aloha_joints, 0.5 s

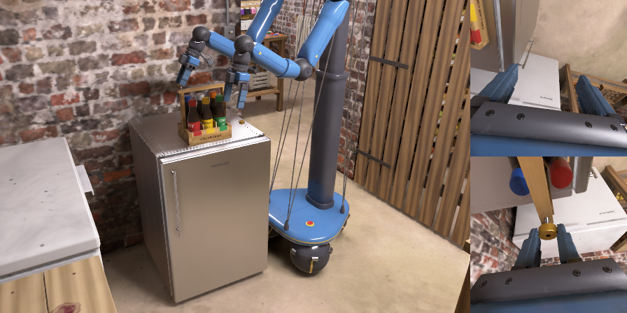R joints -15 35 82 -9 -90 17, 706 -88 1133, 48 -4 -88, 8 100 0, 29. L joints 0 28 94 0 -109 0, 621 215 1110, 23 0 -97, 0 100 0, 94. Torso joints 831. Base. Camera 1426 1537 1626, -47 -77 -44, -85 53 -1
[0.000, 0.482, 1.648, 0.002, -1.900, -0.002, 1.00, -0.257, 0.605, 1.438, -0.158, -1.564, 0.294, 0.31, 0.831, 0.000, 0.000, 0.000]

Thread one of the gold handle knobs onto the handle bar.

[-0.001, 0.483, 1.643, 0.002, -1.898, -0.002, 1.00, -0.255, 0.597, 1.422, -0.158, -1.538, 0.297, 0.00, 0.831, 0.000, 0.000, 0.000]
